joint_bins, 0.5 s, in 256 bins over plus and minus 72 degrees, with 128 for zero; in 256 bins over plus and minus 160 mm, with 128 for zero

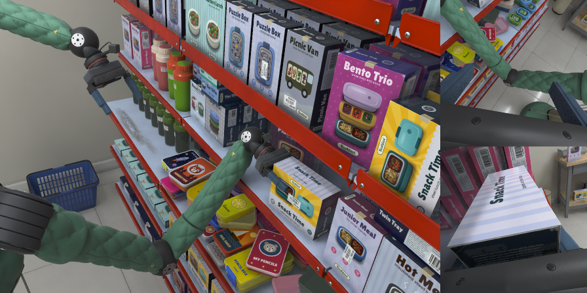R joints 36 20 32 102 -87 -96 39, 522 -834 108, -62 -76 -19, -78 63 0, 75. L joints 133 12 -103 108 -21 38 -41, 494 -309 293, -24 -66 -71, -94 35 0, 110. Torso joints 708. Camera -438 -847 832, 81 21 -55, 27 -96 4

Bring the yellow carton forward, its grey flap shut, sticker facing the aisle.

128 128 128 128 128 128 128 243 128 128 128 128 128 128 128 255 128
